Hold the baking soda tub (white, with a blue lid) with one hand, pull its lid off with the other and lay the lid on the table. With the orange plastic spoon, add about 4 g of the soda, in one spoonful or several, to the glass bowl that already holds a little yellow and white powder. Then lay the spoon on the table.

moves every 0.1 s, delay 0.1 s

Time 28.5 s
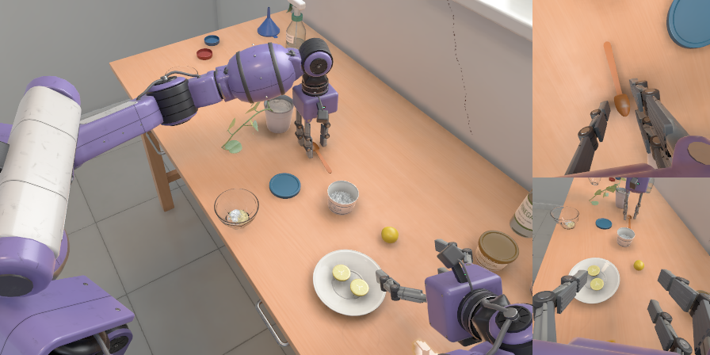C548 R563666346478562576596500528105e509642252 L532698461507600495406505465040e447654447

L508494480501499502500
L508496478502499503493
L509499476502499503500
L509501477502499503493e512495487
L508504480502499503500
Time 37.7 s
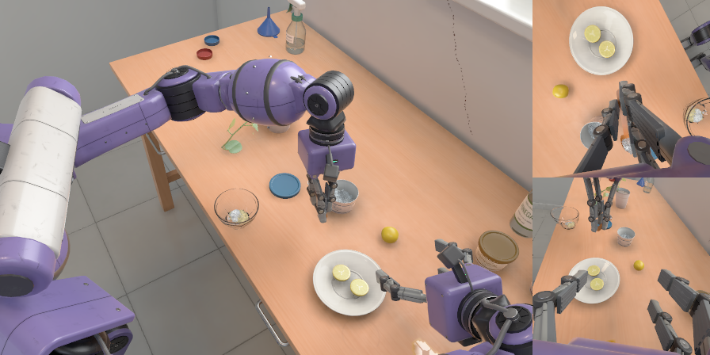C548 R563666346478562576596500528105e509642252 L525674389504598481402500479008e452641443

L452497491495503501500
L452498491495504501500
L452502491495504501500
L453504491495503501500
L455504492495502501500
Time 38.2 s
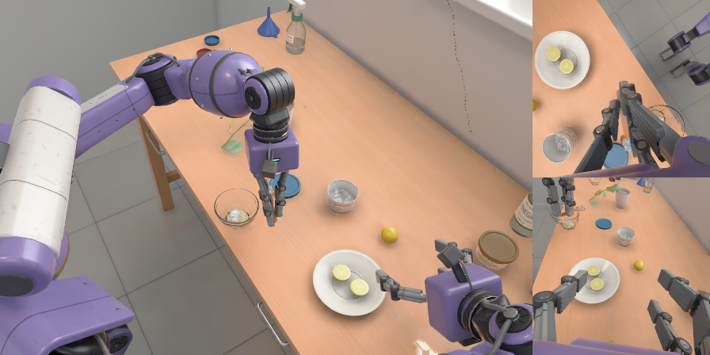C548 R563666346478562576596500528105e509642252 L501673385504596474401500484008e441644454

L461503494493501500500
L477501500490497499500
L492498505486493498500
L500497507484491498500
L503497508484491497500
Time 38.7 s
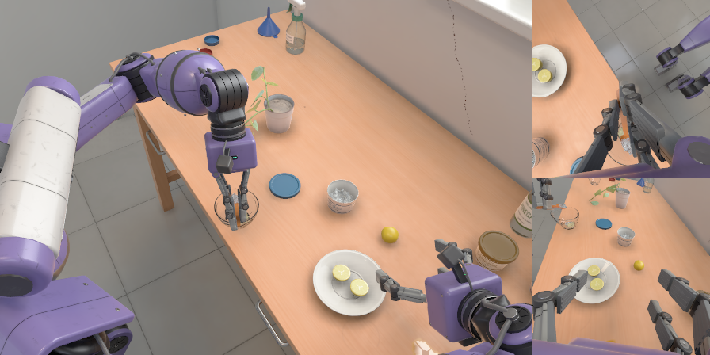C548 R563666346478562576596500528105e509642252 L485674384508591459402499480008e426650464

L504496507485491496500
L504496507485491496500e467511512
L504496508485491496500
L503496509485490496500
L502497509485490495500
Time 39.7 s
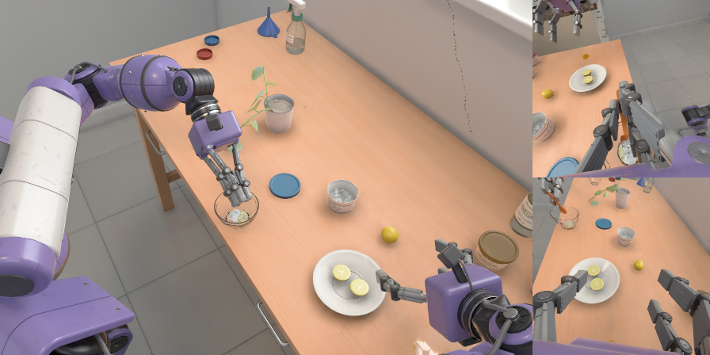C548 R563666346478562576596500528105e509642252 L487670393543553427415497447008e388663473

L496499510488490491500
L496499509488490491500
L496500509488489492500
L496500509488489492500
L497499509490491492500
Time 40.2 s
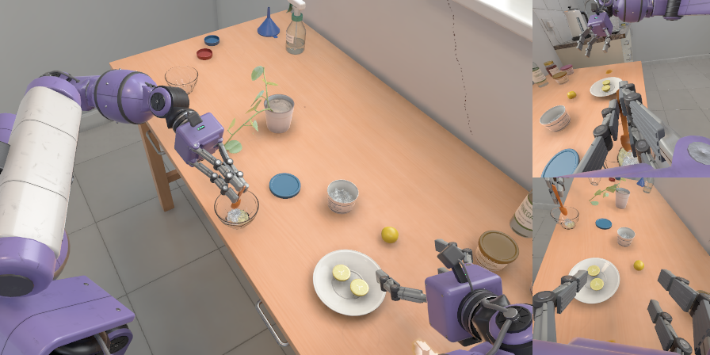C548 R563666346478562576596500528105e509642252 L485670398564528429427496432008e368669471

L497499507492493494500
L499500504495496497500
hold
hold
hold
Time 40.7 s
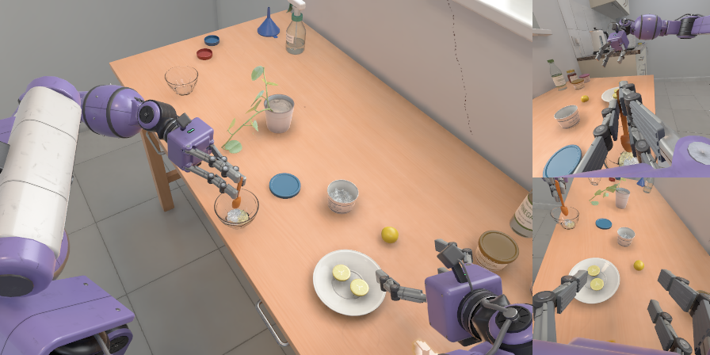C548 R563666346478562576596500528105e509642252 L484670401574514434434493425008e359676468

L501490498502500502500
L505480496504500504500
L514477496507503506500e527464513
L523478497508506507500e543478510
L533482499508508508500e556493507
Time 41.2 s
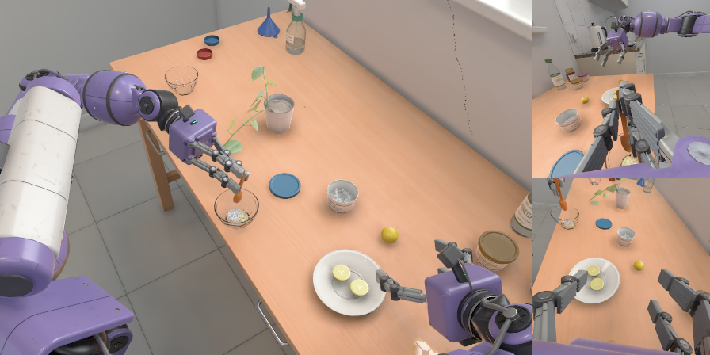C548 R563665346479562576596499528105e509642252 L488662400571523433432494427008e371663472

L543488501508511507500e571504501
L550493501508513506500
L552497501508515506500
L552500502508515506500
L553504504508515504500
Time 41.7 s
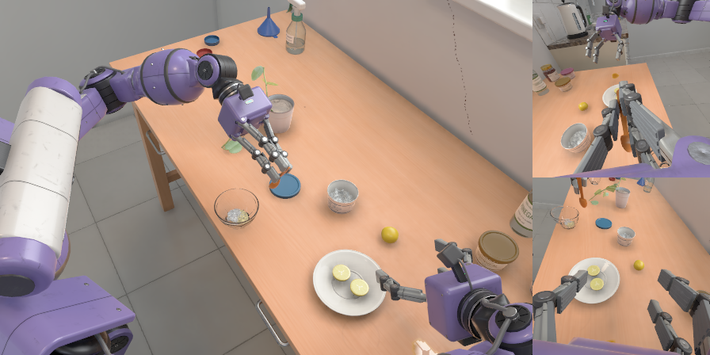C548 R563666346478562575596500528106e509643252 L510657400551540424419494442008e404665470

L551509506507515503500
L546513508506515502500
L542515508505514501500
L536521507504511500500
L529527505503509500500
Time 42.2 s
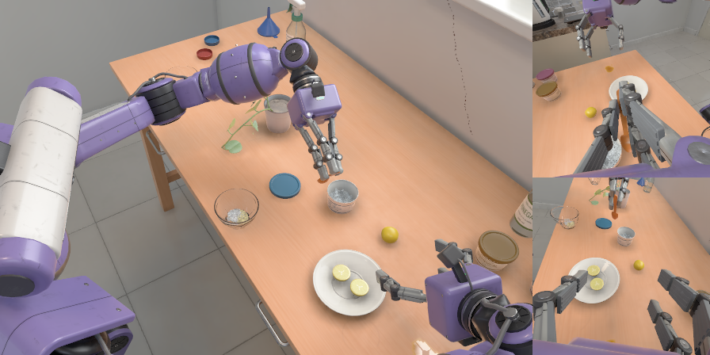C548 R563666346479562575596500528105e509643252 L536662403524551418405494469008e442659452

L516530504
L506529501
L500526502501499500500
L500521501
L500516503502500500500
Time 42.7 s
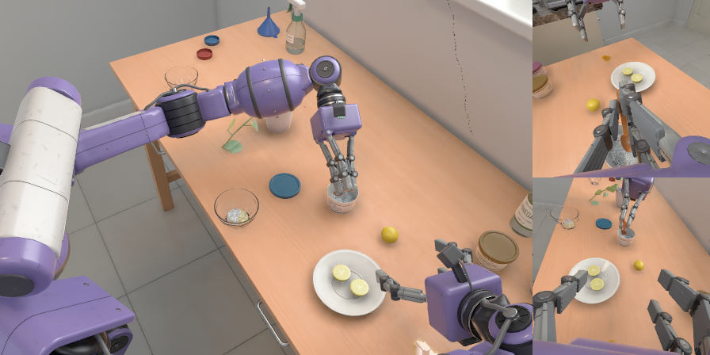C548 R563666346479562576596500528105e509643252 L544676404516554417403494477008e452659442

L499510505505500501500
L499505505508500501500
L500502502510500502500
L501501497512500502500
L502501493514500503500e502483498
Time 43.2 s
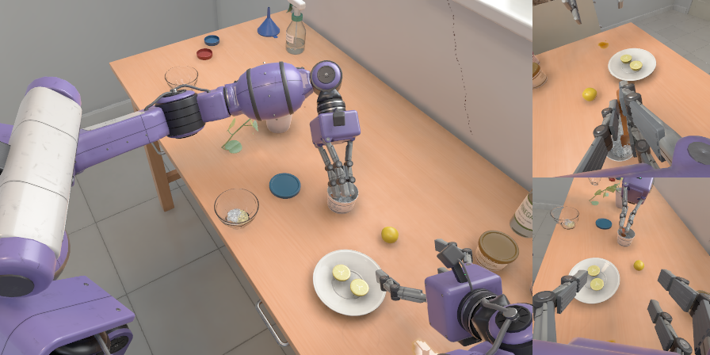C548 R563666346478562576596500528105e509643252 L544682406515563423403495476008e452658442

L502501491516500503500
L502500491518500504500
L503501491518500504500
L503501491518500503500
L503502491519500503500
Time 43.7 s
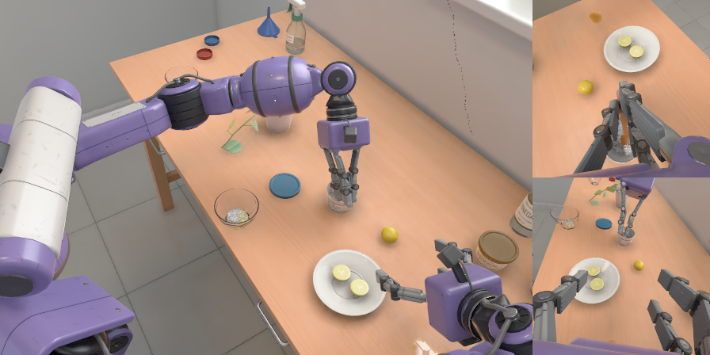C548 R563666346478562576596500528105e509643252 L545682402510583446403496475008e456649438

L503501492519500504500
L503500490519500504500
L504498490518500503500
L503496491516500503500
L502496493513499503500
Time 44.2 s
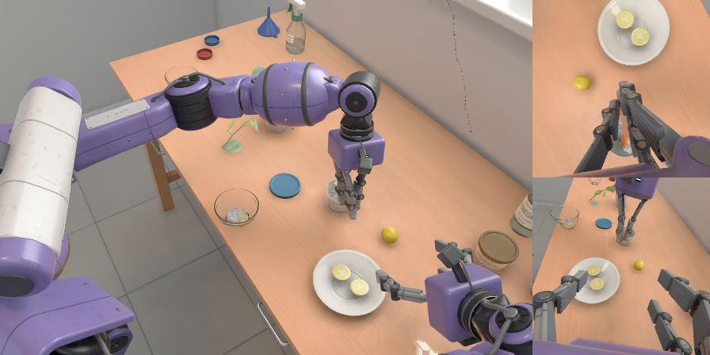C548 R563666346478562576596500528105e509643252 L547682396504598481403499474008e464638425

L501498495
L501500498502500500500
hold
L500500500
hold
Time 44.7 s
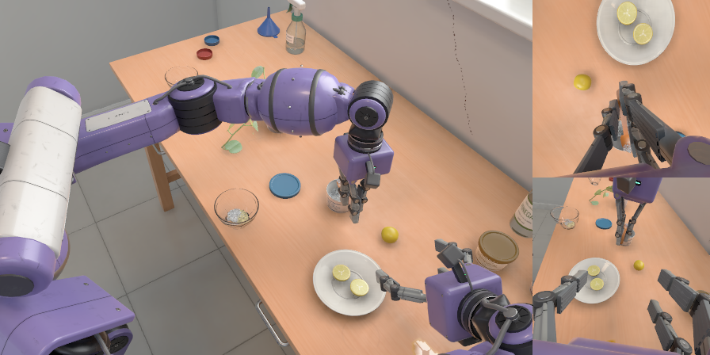C548 R563666346478562576596500528105e509643252 L547682394502599490404500474008e466636421

hold
L494498499
L485495497498501500500
L473491495497501500500e484500529
L462488493496501500500e478500536
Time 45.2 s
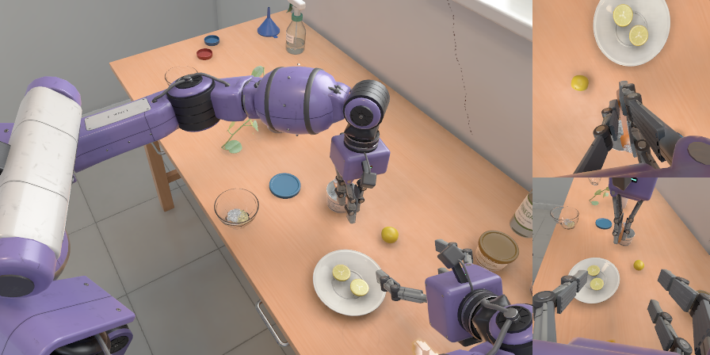C548 R563666346478562576596500528105e509643252 L543680393503599488403500474008e462637429

L456487491495502500500e475502537
L454487491494502500500
L453489491494502501500
L452492490494502501500
L452495490495502501500
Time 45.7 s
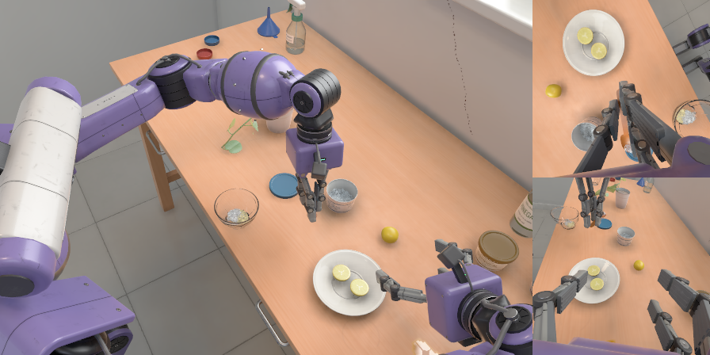C548 R563666346478562576596500528106e509643252 L519674389505598480403500477008e448639447

L452499490495502501500
L452502490495502501500e473506523
L452504490495502501500e473506521
L458503493493500500500e471507520
L468502497490498499500
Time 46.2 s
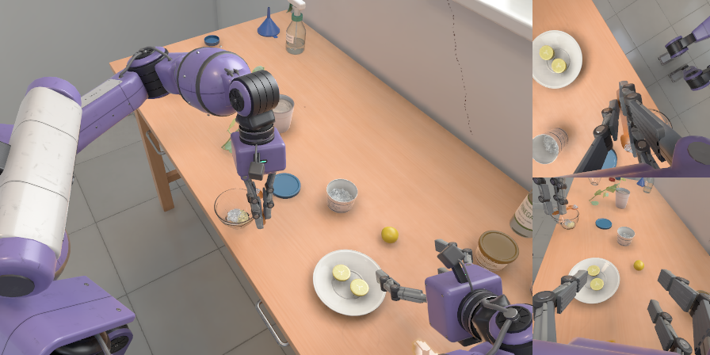C548 R563666346478562576596500528106e509642252 L493674383505596472402499480008e433642460

L482500501487496498500
L495498505485494497500
L502496508484492496500
L503496509484491495500
L502496508484492495500
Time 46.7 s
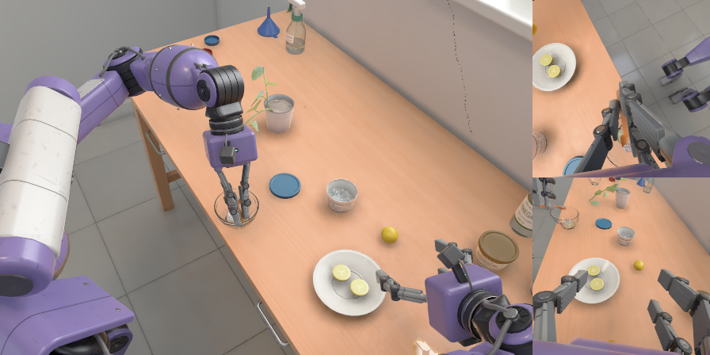C548 R563666346478562576596500528105e509642252 L487673386515585450405498469008e415650468

L502496508484492496500
L503496508484491496500
L502496508484491495500
L500497509485491493500
L498498510486491492500
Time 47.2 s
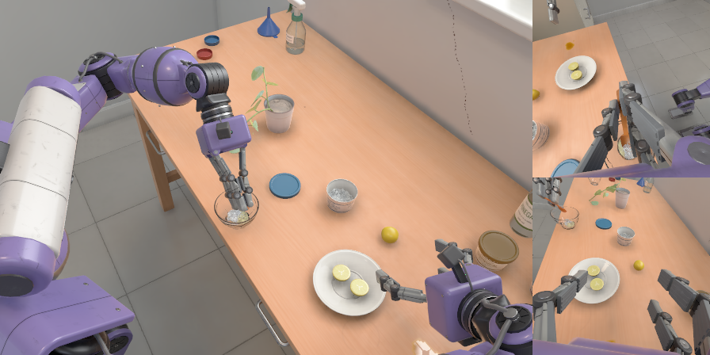C548 R563666346478562576596500528105e509642252 L488671390530567432410495456008e401655472

L496499510487491492500
L496499510487490491500
L496500510487490491500
L495500511487491491500
L496499511487491491500e465511496
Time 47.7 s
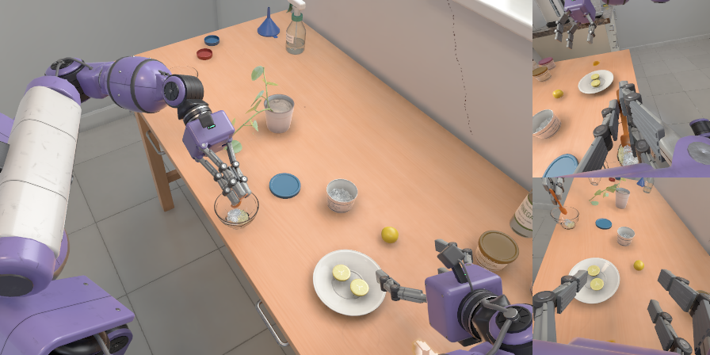C548 R563666346478562576596500528105e509642252 L486670396554540426420496440008e374661473

L496499510487490491500
L496500509488491492500
L496500508490493493500
L498500505493495495500
L500500502
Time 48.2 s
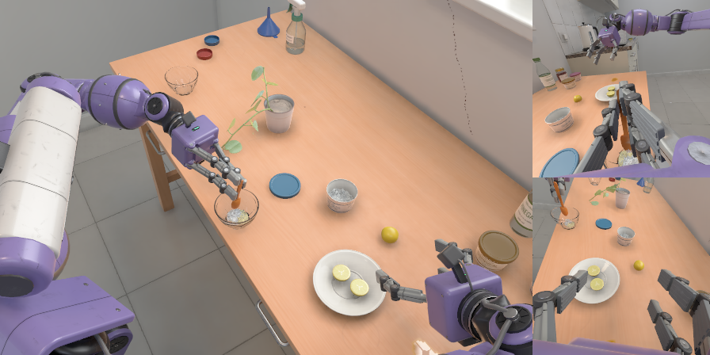C548 R563666346478562576596500528105e509643252 L484670401570515430430493429008e361671469

hold
hold
hold
hold
L502492497504500504500
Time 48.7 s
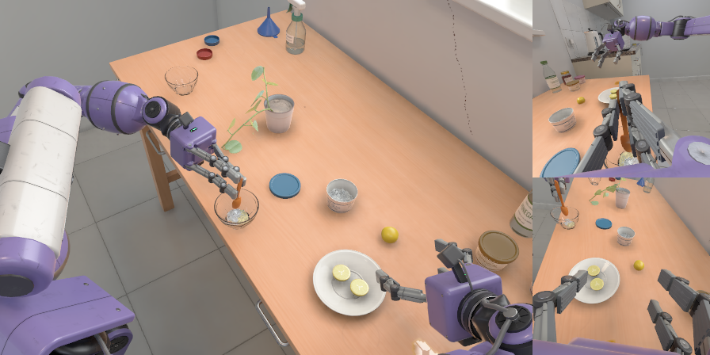C548 R563666346478562576596500528105e509643252 L484670401570514430430493428008e361672469

L506484494507500507500
L509482492510501509500e521451511
L510484492510502509500e527463507
L514487493512504510500
L519492493514506511500
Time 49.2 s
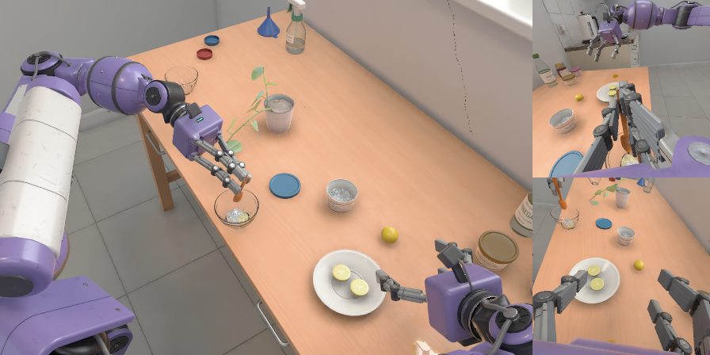C548 R563666346478562576596500528105e509643252 L487663398567531432430494429008e369653473

L523497492516509511500
L526502492516511512500
L527506491517511512500
L525510491518511511500
L523513492519510510500
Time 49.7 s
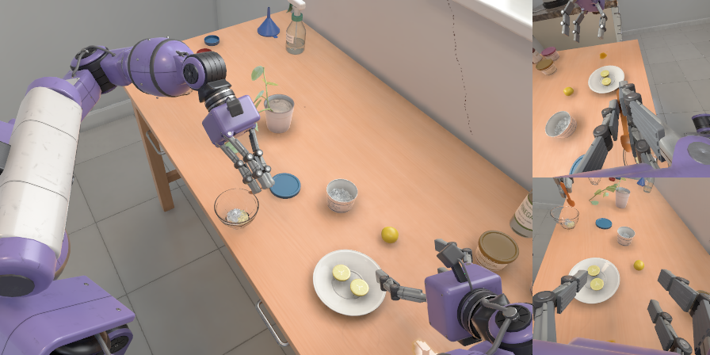C548 R563666346478562575596500528105e509643252 L500662394544562436419496441008e403651472

L522517493519510510500
L521522493520510509500
L519527494521510508500
L517530494521510507500
L516533495521509507500
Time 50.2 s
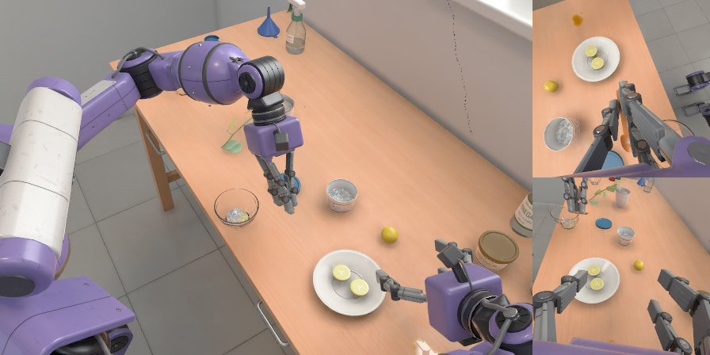C548 R563666346478562575596500528105e509643252 L513675390517590461409499459008e437644457

L515536495521509507500e535492470
L514537495521509506500
L512534496519508505500
L509529497514506504500
L506523498508504502500
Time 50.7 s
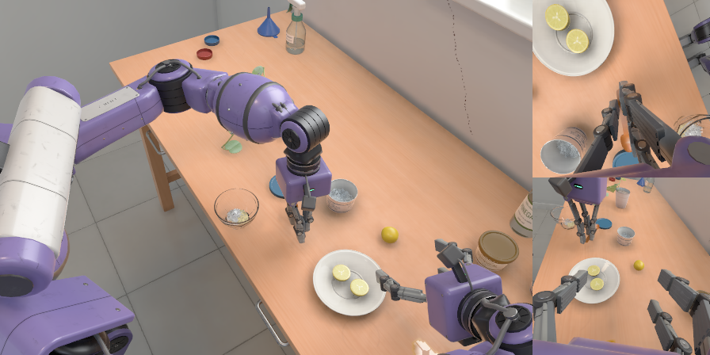C548 R563666346478562575596500528105e509642252 L520691387502600493404500473008e452642443

L502517498503502500500
L500511499501501500519
hold
hold
L500501500
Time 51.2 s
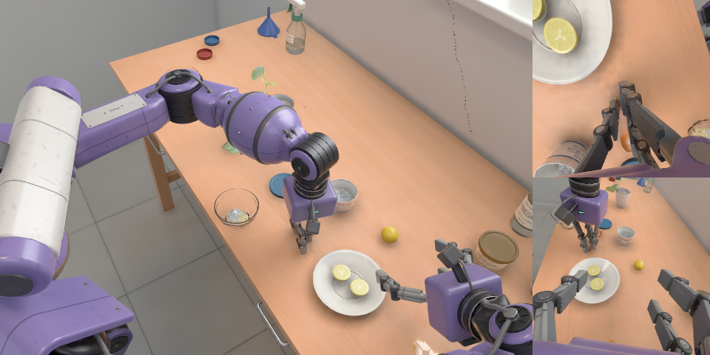C548 R563666346478562576596500528105e509642252 L521699387500600501403500477015e455644439

hold
hold
hold
hold
L500493500
L500483500500500499506
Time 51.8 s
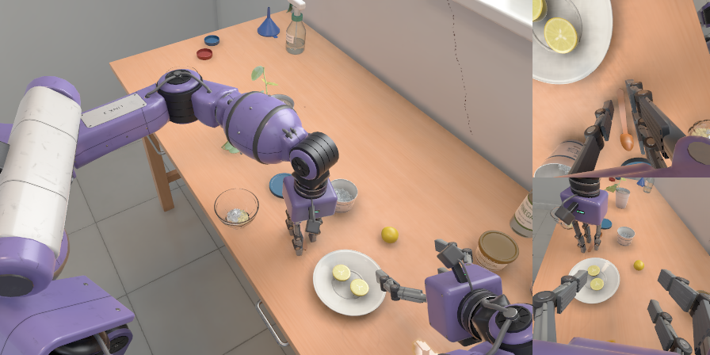C548 R563666346478562576596500528105e509642252 L521699387500600500403500477028e455644439

L499472500500500496500
L496466500500500493519e493482508
L495465500500500490500e487479513
L494468500501500487531e484483516
L493470499501500485500
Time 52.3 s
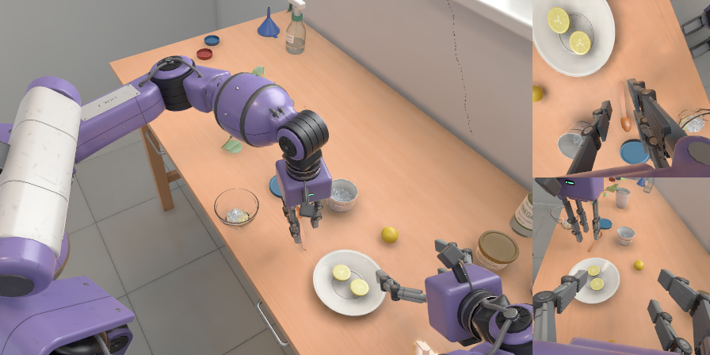C548 R563666346478562576596500528105e509642252 L520685387510600500403510477041e452637442

L492472499501500484513
L493471500500500484500
L493472500500500485512
L494477500500500488500
L496483500500500491500
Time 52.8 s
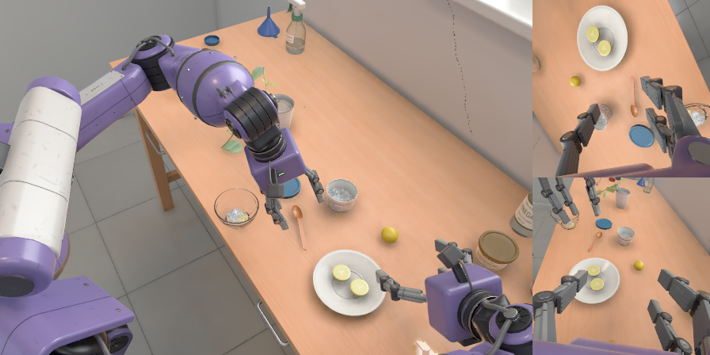C548 R563666346478562576596500528105e509643252 L515667387541591502411540477080e441630452

L498491500500500495500
hold
hold
hold
L500500500
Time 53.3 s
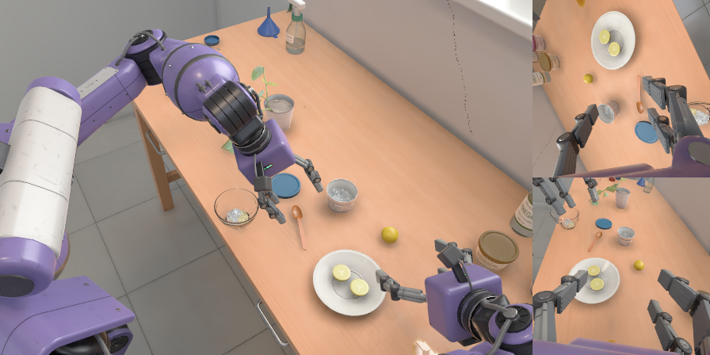C548 R563666346478562576596500528105e509643252 L515664387547588502414546477080e440630453

hold
hold
hold
hold
hold
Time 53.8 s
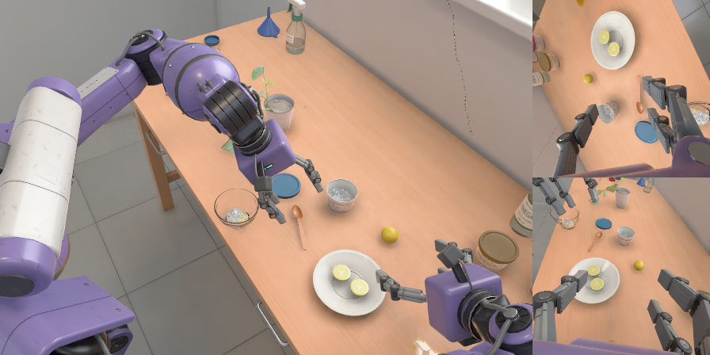C548 R563666346478562576596500528105e509643252 L515664387547588502414546477080e440630453

hold
hold
hold
hold
hold
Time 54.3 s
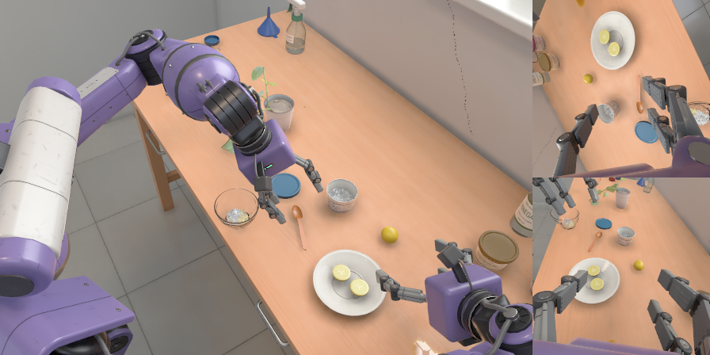C548 R563666346478562576596500528105e509643252 L515664387547588502414546477080e440629453

done
